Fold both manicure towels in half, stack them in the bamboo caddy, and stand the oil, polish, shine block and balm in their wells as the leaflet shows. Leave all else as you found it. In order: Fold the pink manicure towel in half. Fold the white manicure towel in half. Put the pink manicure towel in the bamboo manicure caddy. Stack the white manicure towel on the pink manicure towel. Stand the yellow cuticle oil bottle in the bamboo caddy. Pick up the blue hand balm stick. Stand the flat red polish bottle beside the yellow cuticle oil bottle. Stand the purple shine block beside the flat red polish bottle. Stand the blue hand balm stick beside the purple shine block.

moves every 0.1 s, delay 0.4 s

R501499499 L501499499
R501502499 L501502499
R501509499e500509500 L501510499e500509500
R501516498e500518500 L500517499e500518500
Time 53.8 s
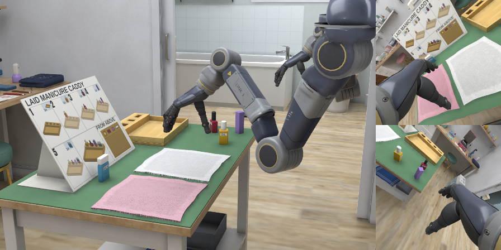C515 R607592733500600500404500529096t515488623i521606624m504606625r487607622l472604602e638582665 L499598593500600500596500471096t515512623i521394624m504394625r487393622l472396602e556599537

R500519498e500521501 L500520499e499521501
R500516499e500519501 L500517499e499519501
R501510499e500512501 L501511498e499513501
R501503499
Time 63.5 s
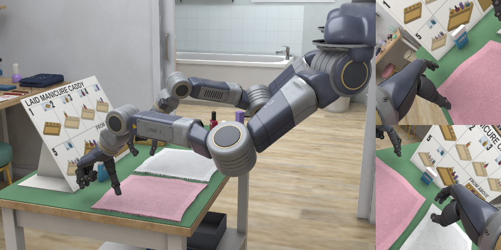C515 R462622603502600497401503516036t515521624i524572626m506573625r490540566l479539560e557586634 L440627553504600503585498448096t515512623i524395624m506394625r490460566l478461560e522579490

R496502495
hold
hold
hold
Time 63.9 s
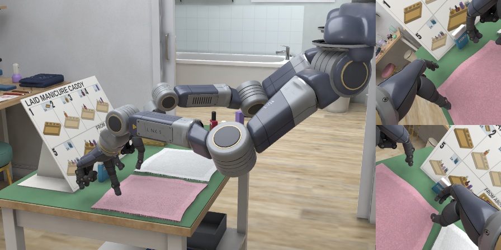C515 R454627593502600496401502515036t515521624i524572626m506573625r490540566l479539560e551582625 L440627553504600503585498448096t515512623i524395624m506394625r490460566l478461560e522579490

hold
hold
R503499502
hold
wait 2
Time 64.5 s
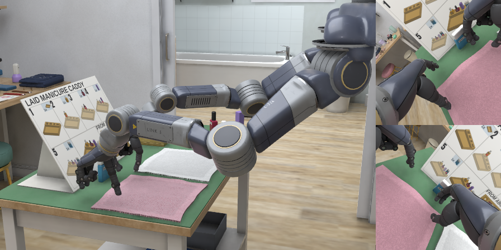C515 R454627593501600496401502515036t515521624i524572626m506573625r490540566l479539560e551582625 L440627553504600503585498448096t515512623i524395624m506394625r490460566l478461560e522579490

Lt500492501i500511501m500508500
Lt500488501i500515501m500512500
Lt500487501i500513500m500512500
Lt500488500i500511500m500512500
Lt500487500i500512500m500512500
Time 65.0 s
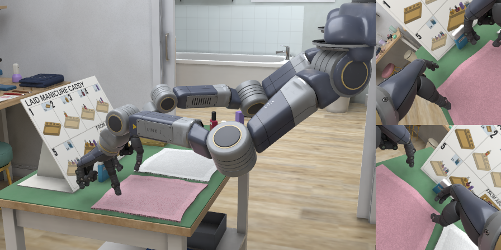C515 R454627593501600496401502515036t515521624i524572626m506573625r490540566l479539560e551582625 L440627553504600503585498448096t515510624i524398625m506396625r490460566l478461560e522579490

Lt500488500i500512500m500512500
Lt500488500i500511500m500512500
Lt500490500i500505500m500511500
Lt500498500i500504500m500505500
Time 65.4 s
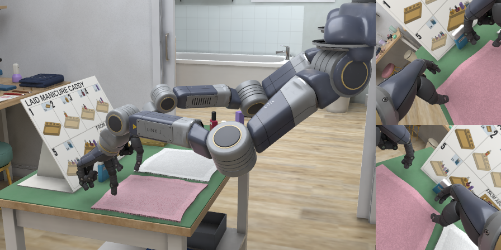C515 R454627593501600496401502515036t515521624i524572626m506573625r490540566l479539560e551582625 L440627553504600503585498448063t515493624i524416626m506413625r490460566l478461560e522579490

Lt500498500m500503500
Lt500497499i500503499m500502499
Lt501484497i499508499m500509498r500499498l501500498
Lt500496500i500502500m500502500r500499500l501500500
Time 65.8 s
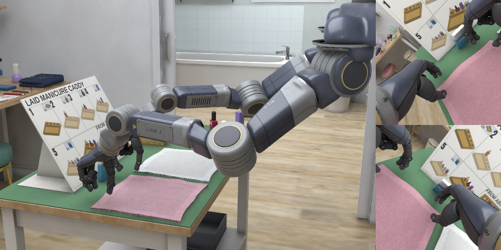C515 R454627593501600496401502515036t515521624i524572626m506573625r490540566l479539560e551582625 L440627553504600503585498448040t515481624i524426625m506426625r490460566l478461560e522579490

Lt500503501i500497501m500498501
Lr500500501l500500501
L501500501
R502500501
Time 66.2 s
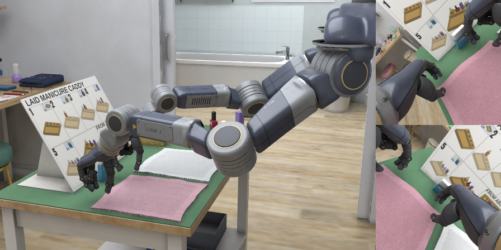C515 R454627593501600496401502515036t515521624i524572626m506573625r490540566l479539560e551582625 L440627553504600503585498448025t516472623i523432625m506432624r490460565l479461559e522579490

hold
L502499501500499500500
R502499500 L502500501
R502500500
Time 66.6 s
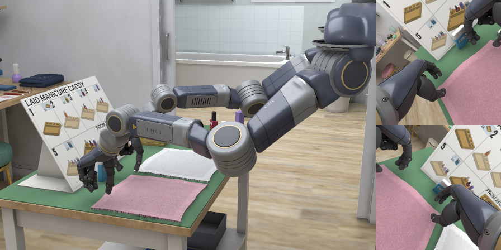C515 R454627593501600496401502515036t515521624i524572626m506573625r490540566l479539560e551582625 L440627553504600503585498448036t515479624i524428626m506428625r490460566l479461560e522579490

hold
L501500501
R502500501500499500500 L501500501499500501500
hold
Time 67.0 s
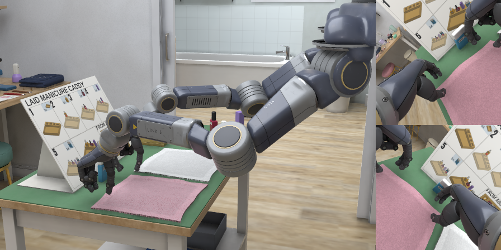C515 R454627593501600496401502515036t515521624i524572626m506573625r490540566l479539560e551582625 L440627553504600503586498448036t515479624i524428626m506428625r490460566l479461560e522580490

L502499501
L502500501
hold
R502500500
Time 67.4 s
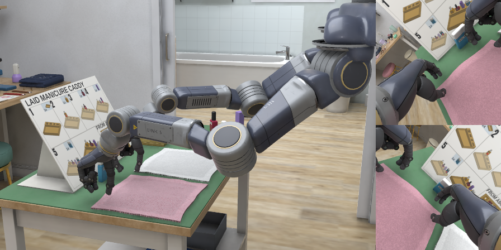C515 R454628593502600496401502514036t515521624i524572626m506573625r490540566l479539560e552583626 L440628553503600502586498448036t515479624i524428626m506428625r490460566l479461560e522580490

L502500501
L502500501500499500500
hold
R501502501 L501502501
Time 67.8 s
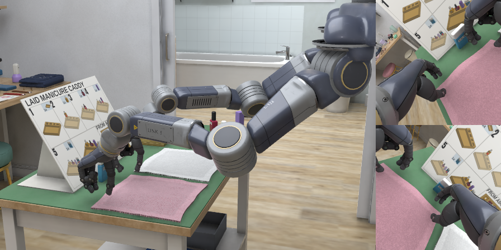C515 R455628593502600496401502514036t515521624i524572626m506573625r490540566l479539560e552583626 L440628553503600502586498448036t515479624i524428626m506428625r490460566l479461560e522580491

R501507501 L501507501
R502512501 L501511501
R502515500 L501514500
R502513500 L502513500
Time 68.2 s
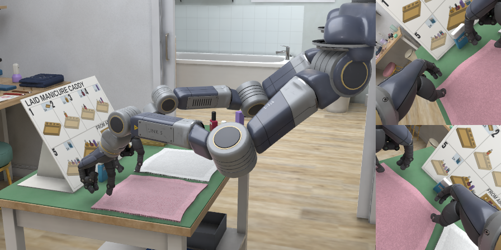C515 R455628593502600496401502514036t515521624i524572626m506573625r490540566l479539560e552583626 L440629554503600502586498449036t515479624i524428626m506428625r490460566l479461560e522580491

R501508501 L502508500
R501503501 L501503500
L501503500
hold
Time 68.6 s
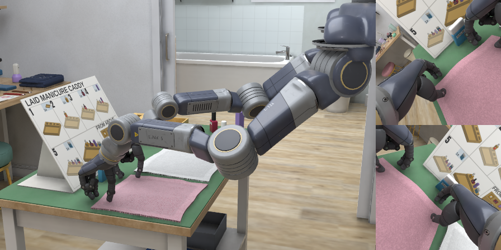C515 R455634593502600496401502514036t515521624i524572626m506573625r490540566l479539560e553584625 L440635554504600502586498449036t515479624i524428626m506428625r490460566l479461560e523582492

hold
L501502500
hold
hold
Rt500504500i500495500m500496500 Lt500495500i500505500m500504500
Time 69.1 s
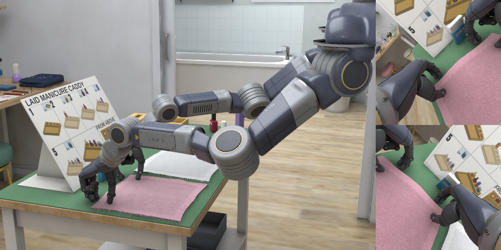C515 R455635593502600496401502514036t515521624i524572626m506573625r490540566l479539560e552584624 L440635554503600502586498449036t515479624i524428626m506428625r490460566l479461560e523582492

Rt500505500i500494500m500495500 Lt500494500i500506500m500505500
Ri500494500m500495500 Li500506500m500505500
Rt500506500i500494500m500495500 L501502500t500499500i500506500m500505500
Ri500494500m500495500 Li500506500m500505500
Rt500502500i500493500m500495500 Li500507500m500505500
Ri500493500m500495500 Li500507500m500505500
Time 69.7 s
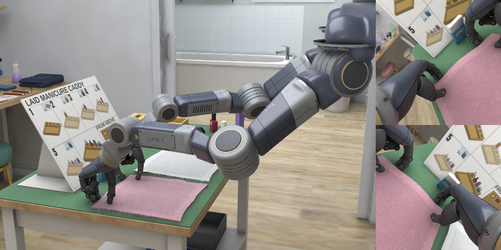C515 R455635593502600496401502514030t515522625i524567626m506568625r490540566l479539560e552584624 L440635554504600502586498449030t515478625i524433626m506432625r490460566l479461560e523582492

Ri500493499m500495500 Li500507500m500505500
Ri499492499m500495500 Li500507500m500505500
Ri499493499m500495499 Li500508499m500505500
Ri499494499m500495499 Li500508498m500505500
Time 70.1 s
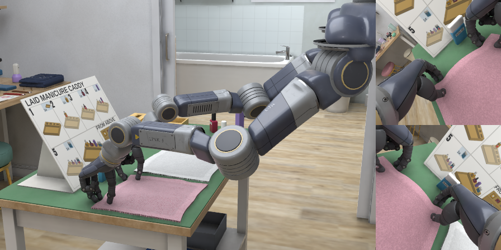C515 R455635593502600496401502514023t515522625i524559626m506562625r490540566l479539560e552584624 L440635554504600502586498449024t515479625i524441626m506439625r490460566l479461560e523582492

Ri500493499m500495500 Li499507498m500505500
Lm500505500
Rm500496500 Lm500506500
Ri499496499m500495500 Lm500505500
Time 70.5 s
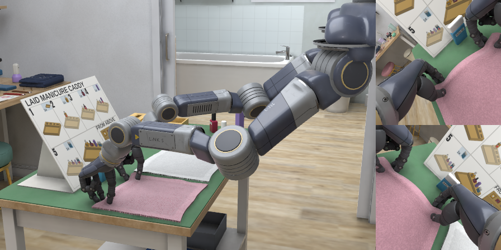C515 R455635593502600496401502514017t515522625i524553626m506555625r490540566l479539560e552584624 L440635554503600502586498449017t515479625i525449626m506445626r490460566l479461560e523582492

Rm500495500 Lt501487498i499503499m500503498r500500499l500500499
Rt500512498i499498499m500498499l500500499 Lt502478495i497507497m500506495r500500497l500500497
Rt501521496i498495498m500496497r500500497l500500498 Lt502471492i496511495m499508494
Rt502528493i497493497m499493495l501500497 Lm499507496r500500497l501500497
